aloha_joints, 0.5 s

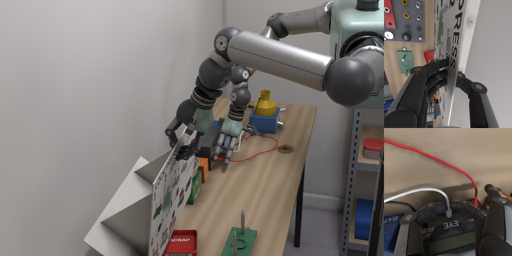R joints 67 52 -103 105 -46 -26 54, 480 -219 36, 23 14 -96, 17 97 18, 0, tips 0 -9 127, 23 78 145, 0 8 132, -23 77 145. L joints 138 73 -126 110 -74 4 -61, 547 420 400, 41 -5 -91, 90 -11 41, 0, tips 0 9 144, 23 -7 146, 0 -7 146, -23 -7 146. Torso joints 848. Base. Camera 335 1607 1056, 13 -89 -44, -99 -13 -4
[2.408, 1.271, -2.191, 1.922, -1.291, 0.078, -1.059, 0.00, 0.000, 0.009, 0.144, 0.023, -0.007, 0.146, 0.000, -0.007, 0.146, -0.023, -0.007, 0.146, 1.167, 0.900, -1.805, 1.833, -0.802, -0.452, 0.942, 0.00, 0.000, -0.009, 0.127, 0.023, 0.078, 0.145, 0.000, 0.008, 0.132, -0.023, 0.077, 0.145, 0.848, 0.000, 0.000, 0.000]

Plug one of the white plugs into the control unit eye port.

[2.401, 1.261, -2.192, 1.914, -1.280, 0.077, -1.059, 0.00, 0.000, -0.015, 0.129, 0.023, 0.005, 0.140, 0.000, 0.005, 0.140, -0.023, 0.005, 0.140, 1.213, 0.876, -1.815, 1.760, -0.801, -0.397, 0.931, 0.00, 0.000, 0.006, 0.117, 0.023, 0.077, 0.145, 0.000, -0.019, 0.109, -0.023, 0.077, 0.145, 0.848, 0.000, 0.000, 0.000]
